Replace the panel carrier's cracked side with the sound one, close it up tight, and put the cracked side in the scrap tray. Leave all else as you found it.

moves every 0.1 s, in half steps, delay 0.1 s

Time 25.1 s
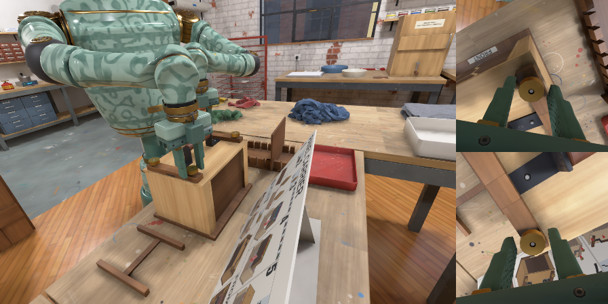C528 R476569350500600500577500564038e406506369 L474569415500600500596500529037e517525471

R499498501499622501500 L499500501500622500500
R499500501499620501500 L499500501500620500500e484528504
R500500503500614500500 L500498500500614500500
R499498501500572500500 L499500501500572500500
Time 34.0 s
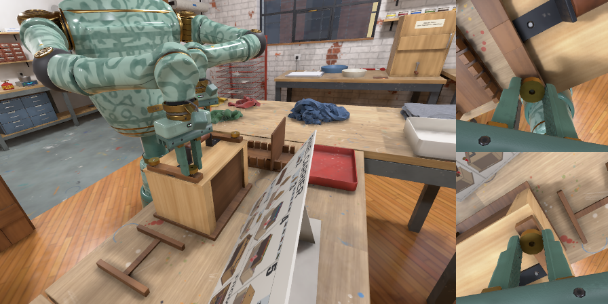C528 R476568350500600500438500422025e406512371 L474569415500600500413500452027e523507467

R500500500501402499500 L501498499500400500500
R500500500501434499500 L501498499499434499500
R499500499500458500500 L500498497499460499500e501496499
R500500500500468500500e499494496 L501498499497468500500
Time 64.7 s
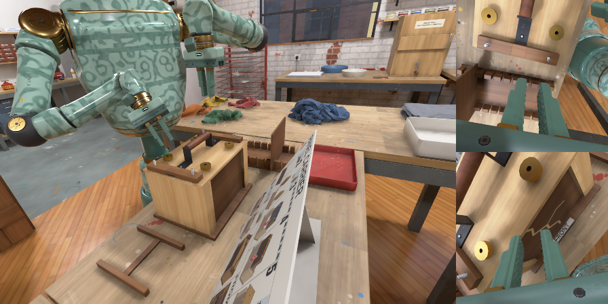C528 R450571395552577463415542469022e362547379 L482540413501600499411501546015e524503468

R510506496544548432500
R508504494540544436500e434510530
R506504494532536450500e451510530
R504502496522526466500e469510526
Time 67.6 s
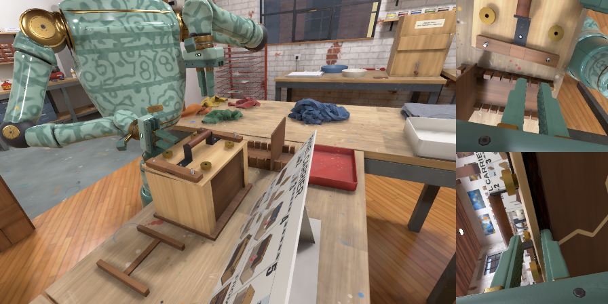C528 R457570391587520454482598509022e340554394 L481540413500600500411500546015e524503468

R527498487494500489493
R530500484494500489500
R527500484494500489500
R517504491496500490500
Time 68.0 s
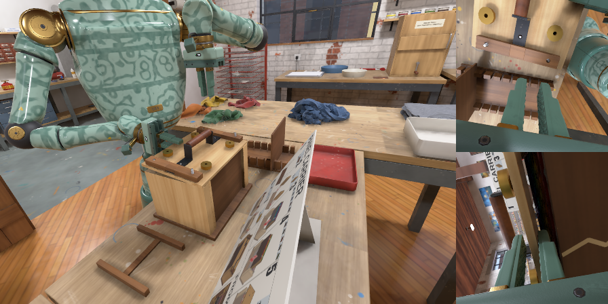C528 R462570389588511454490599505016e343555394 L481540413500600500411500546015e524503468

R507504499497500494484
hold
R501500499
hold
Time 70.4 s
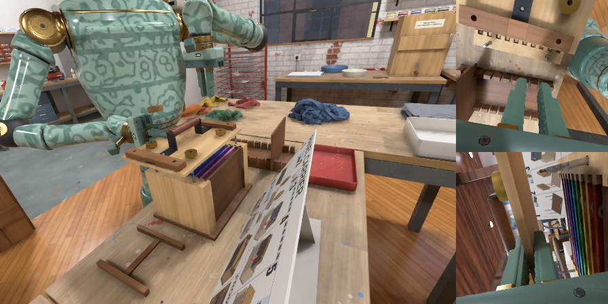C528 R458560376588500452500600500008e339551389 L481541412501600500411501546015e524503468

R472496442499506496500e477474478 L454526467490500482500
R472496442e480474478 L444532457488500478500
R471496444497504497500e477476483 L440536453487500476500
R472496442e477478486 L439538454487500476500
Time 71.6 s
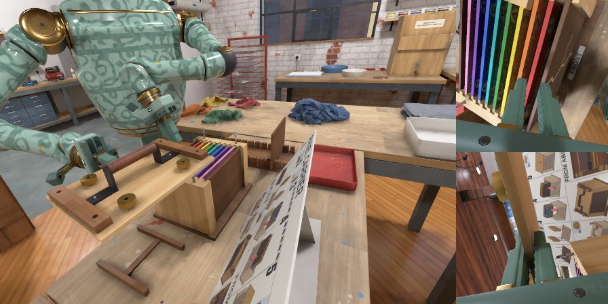C528 R440560339584499445501600500008e326536379 L456571392541589480421546541015e494519443

R472494445 L500522503
R474496447497504497500
R477494449497504497500
R478496459
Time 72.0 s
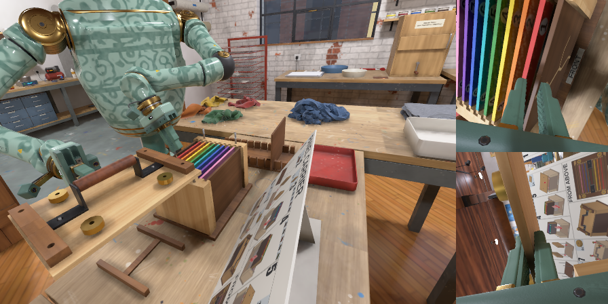C528 R435560327582499443500600499008e324533378 L456575392542588479421547540015e493523444

R488496478497504497500
R496494493
hold
hold
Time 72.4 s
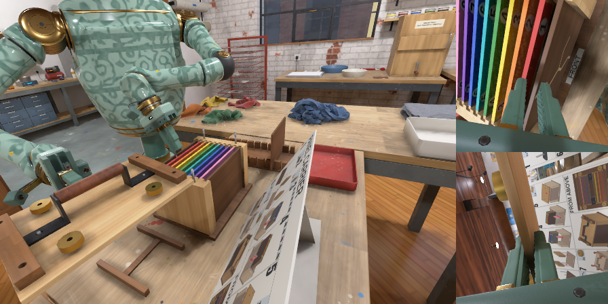C528 R432560323581499441500600499008e324532377 L456575392542588479421547540015e493523444

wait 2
R500492503
R501490504 L500498503
R501492504499498496500
hold
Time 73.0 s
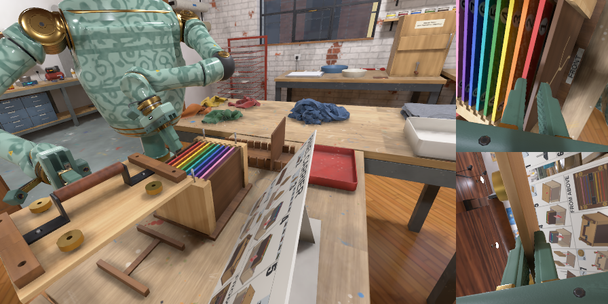C528 R432560323581499441500600499008e324532377 L456575392542588479421547540015e493523444

R500494503499500499500
hold
R500494503497500497500 L499500501
L500504503500502500500
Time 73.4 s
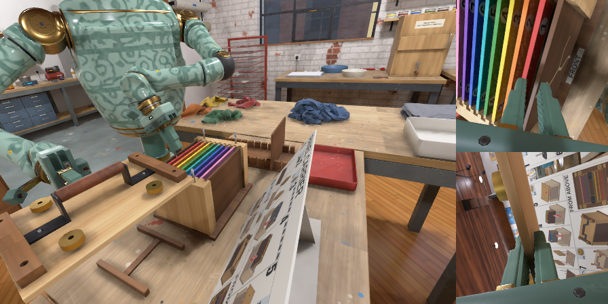C528 R432560323581500442500600500008e324531377 L456574392542588479421547540015e493523444

L500510503
L500512503
L500510500
L499510501
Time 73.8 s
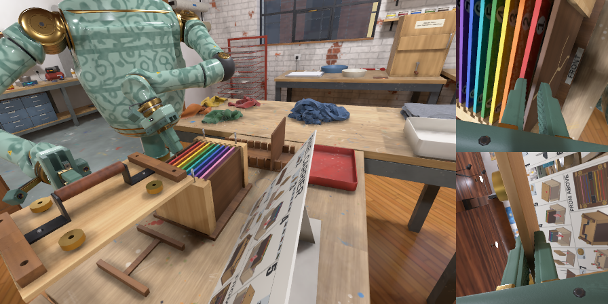C528 R432560323581499442500600499008e324531377 L456576392542588479422547541015e493524445

L499508501
L497506503
L496504504
L496504504504500507500
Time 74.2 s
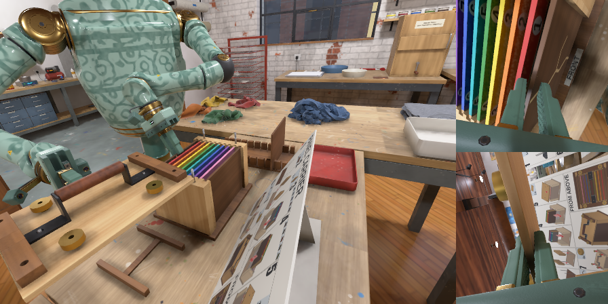C528 R432560323581499442500600499008e324531377 L456578392542588479422547541015e492525445

L497504503507500515500
L497504503512500525500
L497506503515500531500
L499508504516500532500
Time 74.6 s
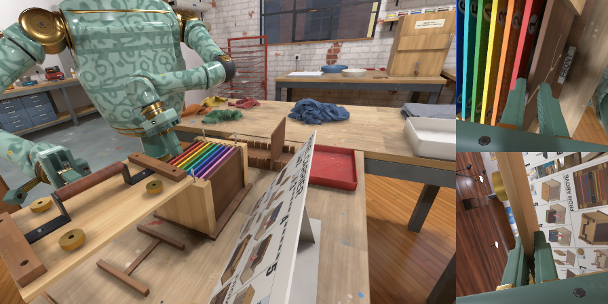C528 R432560323581499442500600499008e324531377 L456579392533593483417537543015e494526447

L500510503516500532500
L499510501516500532500
L499508501515500531500
L500508503510500521500
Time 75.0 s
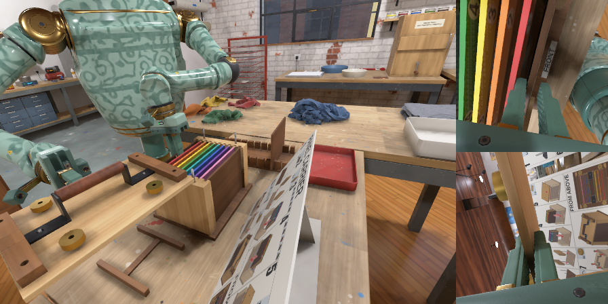C528 R432560323581499442500600499008e324531377 L456581392510599495412511546015e497527450

L501508501504500510485
L501506501
L499504501
hold
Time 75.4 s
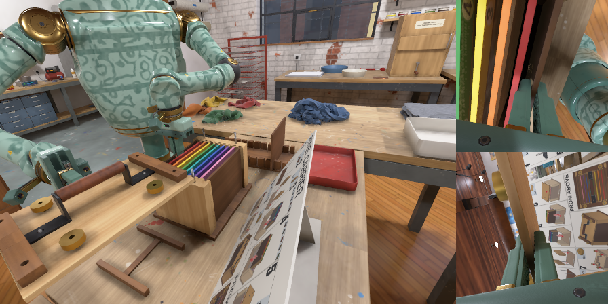C528 R433560323581499442500600499008e324531377 L456582392500600500411500546005e497529451

L500504500500500500500
hold
hold
L499500501
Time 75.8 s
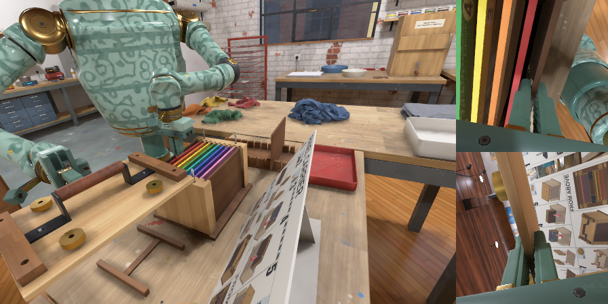C528 R432560323581499442500600499008e324531377 L456582392500600500411500546005e497528451

L499486501
L501468501
L501454501
L500446503e510476490
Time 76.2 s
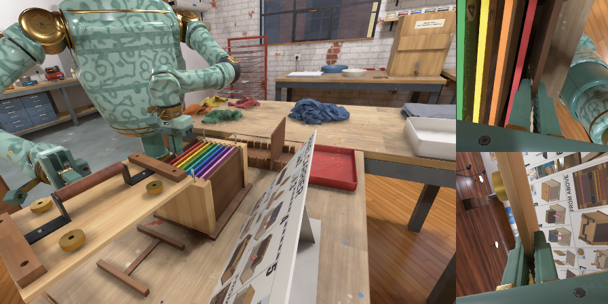C528 R432560323581499442500600499008e324531377 L456580392500600500411500546005e498527451

L499434501
L499418499
L499408499
L499406501
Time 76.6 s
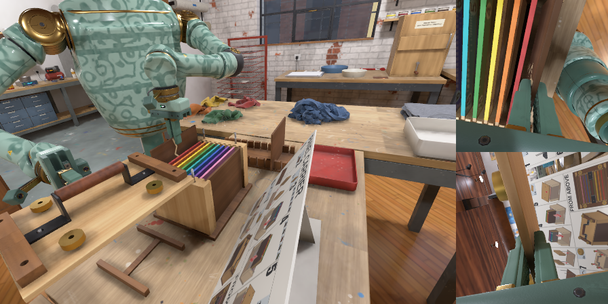C528 R432560323581499442500600499008e324531377 L456566392500600500411500546005e501519448

L500406503
L499404501
L499408501e506434489
L499412501
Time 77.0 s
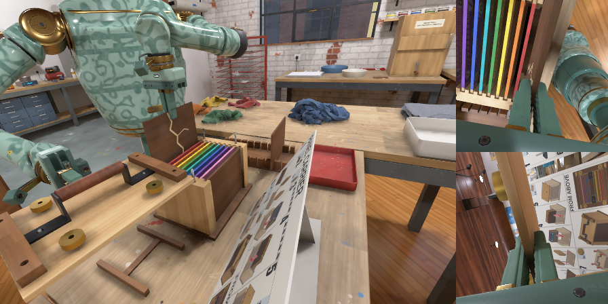C528 R432560323581499442500600499008e324531377 L456547392500600500411500546005e504504445

L499428501
L499448501
L499472501
hold
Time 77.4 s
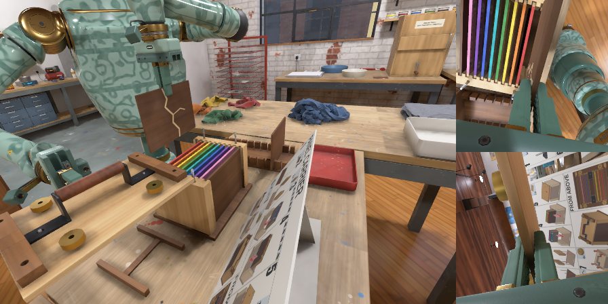C528 R432560323581499442500600499008e324531377 L456532392500600500411500546005e505492443

hold
hold
L524494507499500499500
L552490512496500496500
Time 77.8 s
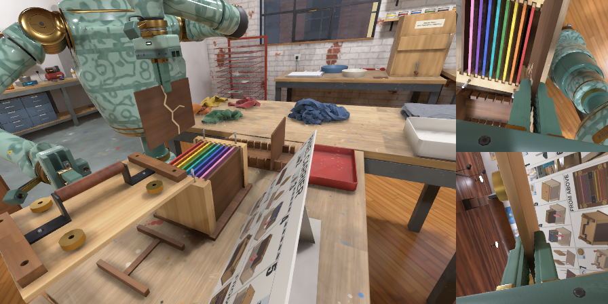C528 R432560323581499442500600499008e324531377 L457531392500600500411500546005e505491443

L584488517496498493500e547500543
L605488521496496490500e552500550
L613490524496496490500e553502557
L615492526496498490500e550506560
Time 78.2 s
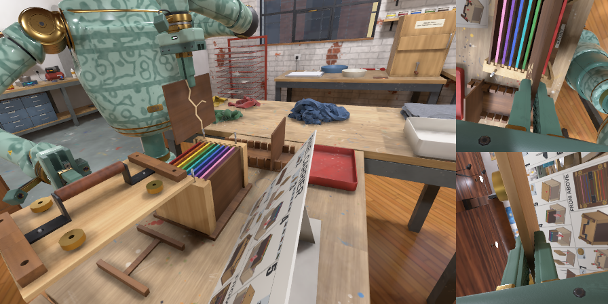C528 R433560323581500442500600499008e324531377 L475529395506600497411507545005e513491451

L615496526496498490500
L616504527496496490500
L616508527496496490500
L615512528497498492500e529532562
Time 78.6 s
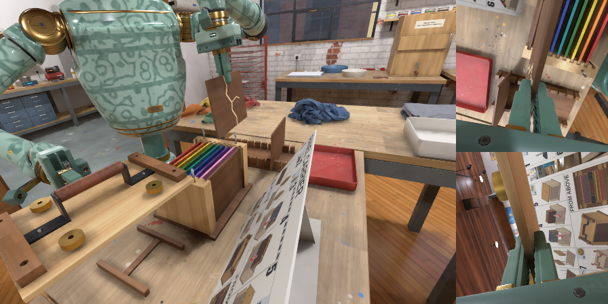C528 R432560323581499442500600499008e324531377 L500529400512599493411514543005e523493464

L612518528497498492500
L612524528496498493500
L615532531497498494500
L616538533499498496500e506546545
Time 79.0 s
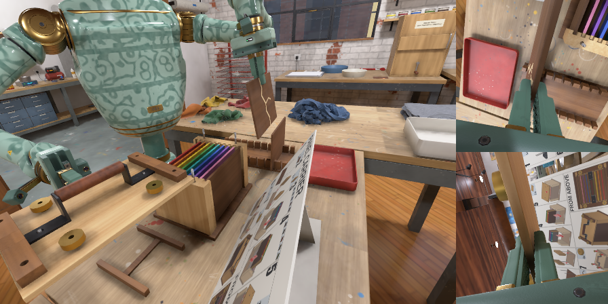C528 R432560323581499442500600499008e324531377 L524534405517598491411519541005e529500476

L618546534499498496500
L614550533499498496500
L611556533
L608562533500500497500
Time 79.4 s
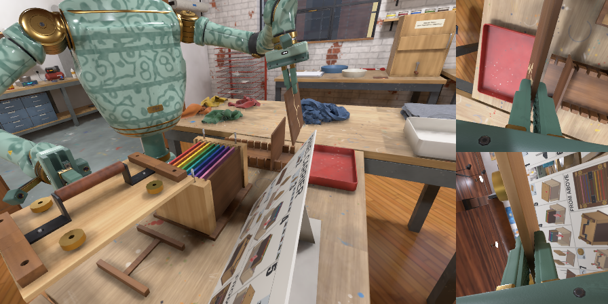C528 R433560323581499442500600499008e324531377 L548544412519598490411521540005e529509485

L606568534
L601570534
L592572531500500500500
L581568529
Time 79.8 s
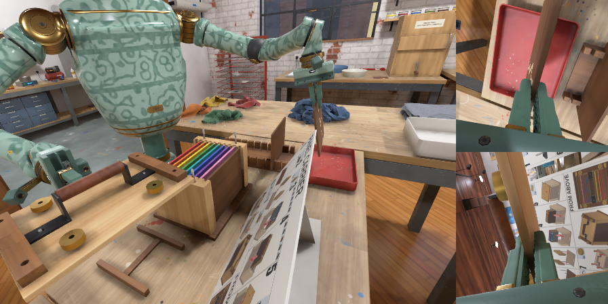C528 R433560323581499442500600499008e324531377 L571559419519598491411521540005e528515488

L561552520501502499500
L541536515
L520516505
hold
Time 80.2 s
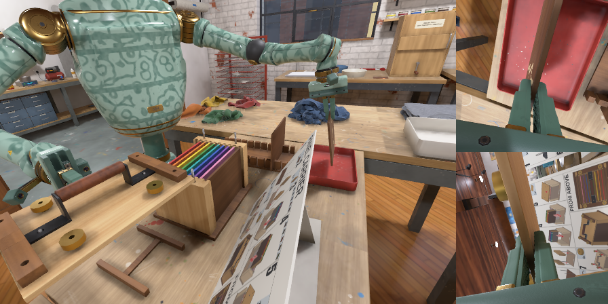C528 R433560323581500442500600499008e324531377 L583569423519598492411520541005e527516484

L499498499
hold
L500500500499500499500
L501510499496500490500
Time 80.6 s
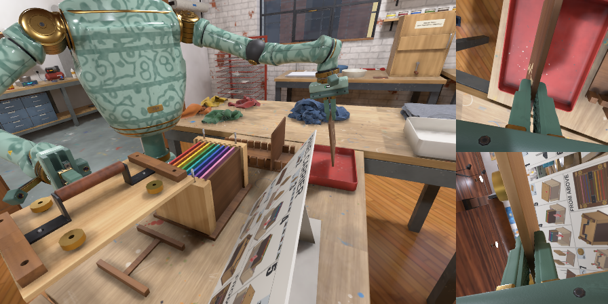C528 R432560323581499442500600499008e324531377 L583569422519598491411521541005e527516483

L504524499491498480500
L507540499485498469500
L510548496481500462500
L507550496481500459500
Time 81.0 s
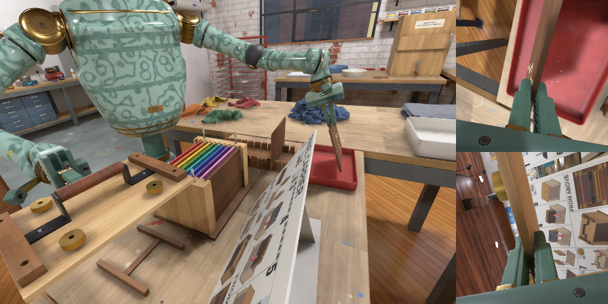C528 R433560323581499442500600499008e324531377 L585576422535592485416539538005e526520489

L504548496481500462500
L501542496486502472500
L500536497491502480500
L501530499494500489500
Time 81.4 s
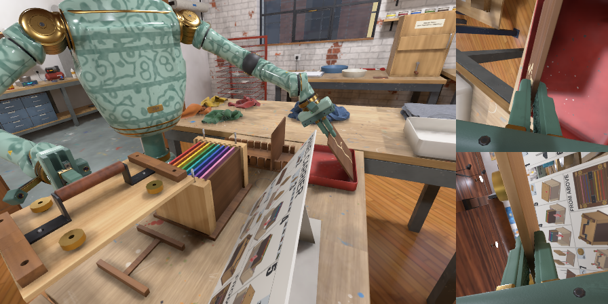C528 R432560323581499442500600499008e324531377 L586586420556579474428561533005e523528498

L500528500
L499516501
L497506503500500500535
L496506504501500501500
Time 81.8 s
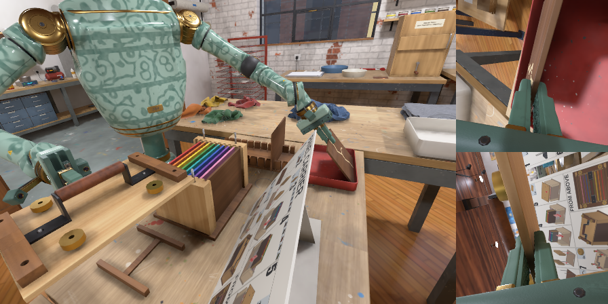C528 R433560323581499442500600499008e324531377 L586591420558577473430564532008e522531497

L492518506503500506500
L485532507504500510500
L478542512504500513500
L473548513506500514500
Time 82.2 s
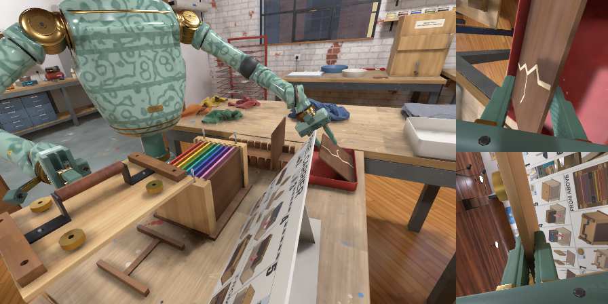C528 R432560323581499442500600499008e324531377 L584596421554580475427560533040e521532496

L473550513507500515500
L475548512509500517500
L476544510507500515500
L479530510504500513500
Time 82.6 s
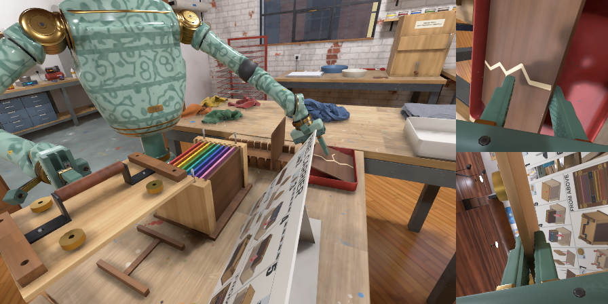C528 R432560323581499442500600499008e324531377 L578607424545587480421549536040e519534494

L482516510504500510500
L486500509504500510500
L489488506507500513500
L492478506507498515500
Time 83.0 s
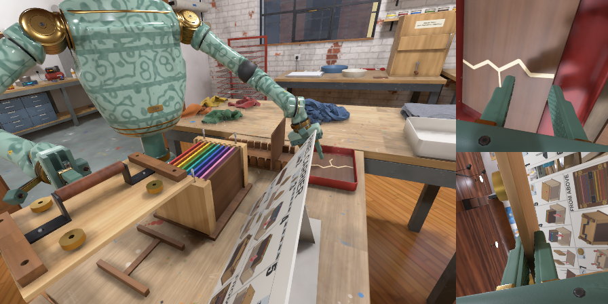C528 R432560323581499442500600499008e324531377 L575609425538591483417541538040e518535493

L490474504507498518500
L493468504507500518500
L496466501507502518500
L497478503506500514500
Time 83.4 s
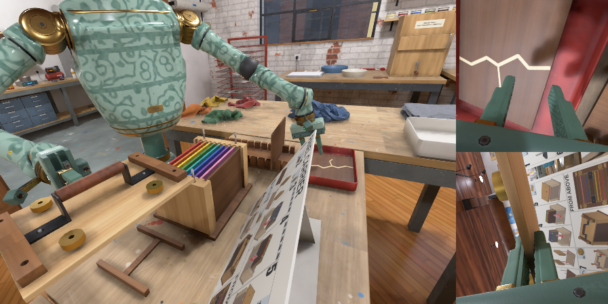C528 R432560323581499442500600499008e324531377 L574604426526596488413529539040e520532491

L499490501503500506500
hold
hold
L500478503
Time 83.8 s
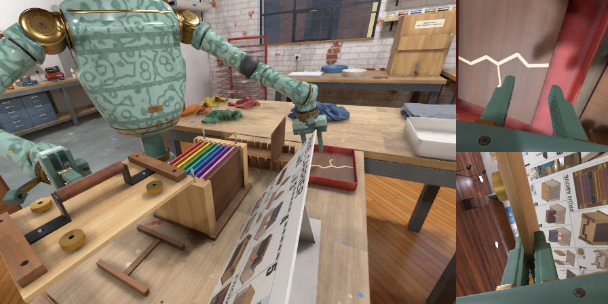C528 R432560323581499442500600499008e324531377 L573602426522597490412524540040e521530489

L497456503501500501500
L487432507503500506500
L472416514503498511500
L451410525507498518500
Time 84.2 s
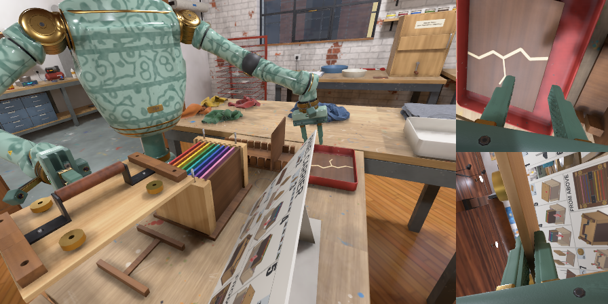C528 R433560323581499442500600499008e324531377 L572591427520598491411522540040e523528492

L434412533512500525530e522464535
L424416538512500525500
L421422541509502523500
L426428539506502514500
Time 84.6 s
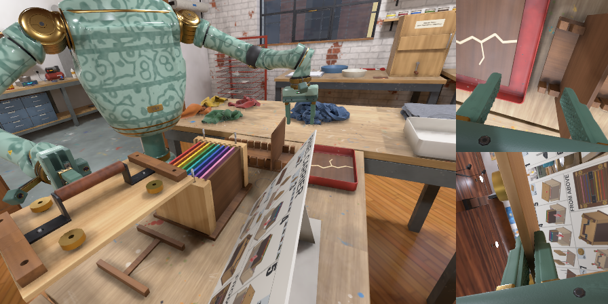C528 R433560323581499442500600499008e324531377 L558573434505600497409506541070e527521501

L434436536504502507500
L448452527503502506500
L465468519501502504500
L482484510
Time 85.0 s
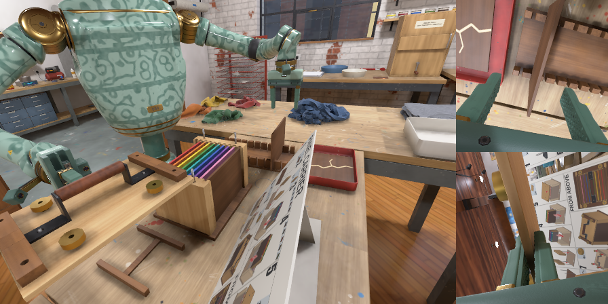C528 R432560323581499442500600499008e324531377 L546561440501600499409501542070e530515510

hold
hold
hold
L496518501500502500460
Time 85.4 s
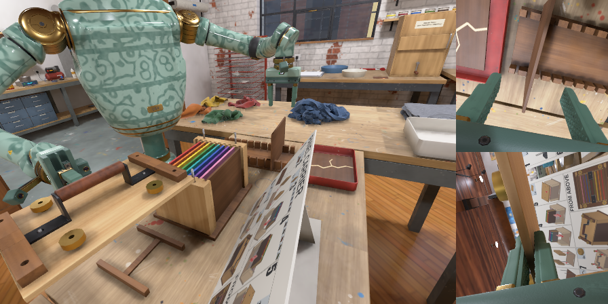C528 R432560323581499442500600499008e324531377 L544560441500600500410500543070e530513511

L494538500500502500460
L493554499500500500460
L493558499500500500480
L493554501
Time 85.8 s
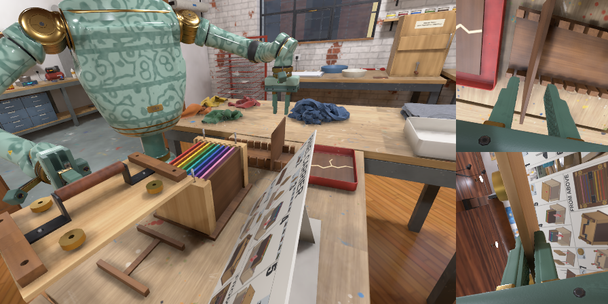C528 R432560323581499442500600499008e324531377 L543569440500600500410500543025e529517511

L496544501
L499540501
L499538501
L499534501
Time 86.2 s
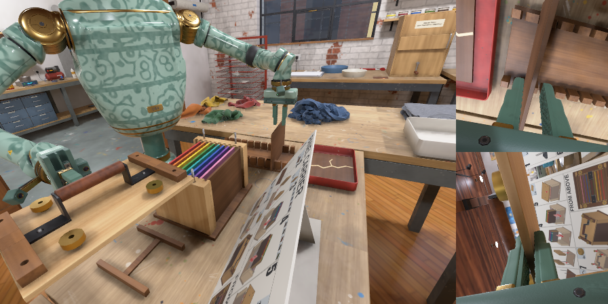C528 R432560323581499442500600499008e324531377 L543579440500600500410500544020e527522511

L499530501
L499518501
L500506503500500500480
hold
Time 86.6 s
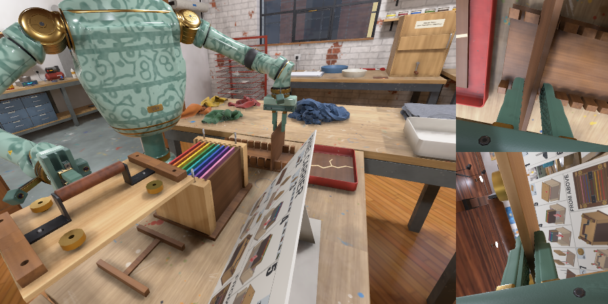C528 R432560323581499442500600499008e324531377 L542584440500600500410500543020e526524510

L499498501
hold
hold
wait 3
L499474501
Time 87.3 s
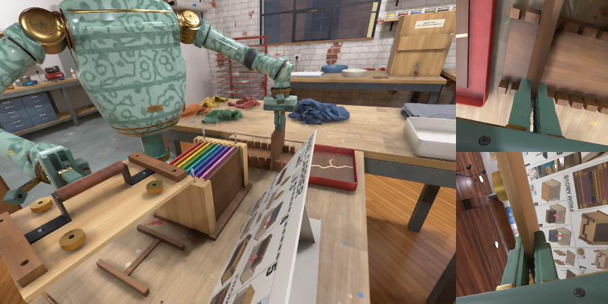C528 R433560323581499442500600499008e324531377 L543584440500600500410500543005e526524510

L499448501
L497428500
L493422496
L480426483500496497500
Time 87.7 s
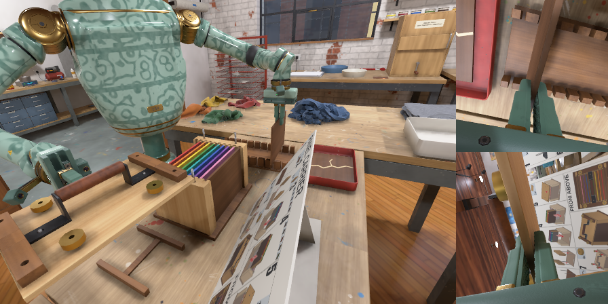C528 R433560323581499442500600499008e324531377 L542575440500600500410500543005e527520511

L461434471499490493500
L443438458497486492500
L431436447498484490500
L427434443498484490500
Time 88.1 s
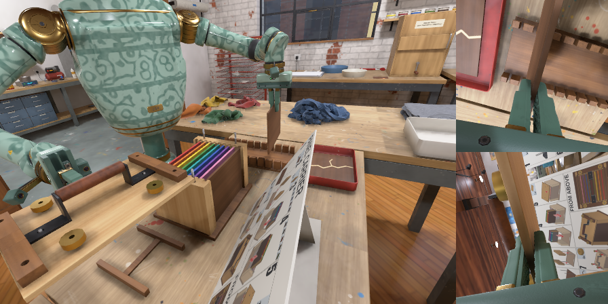C528 R433560323581499442500600499008e324531377 L535561435504600499407504538005e530515507

L424432443498482490500
L424432443498482490500
L424430443498482490500e496450412
L423432444497484492500
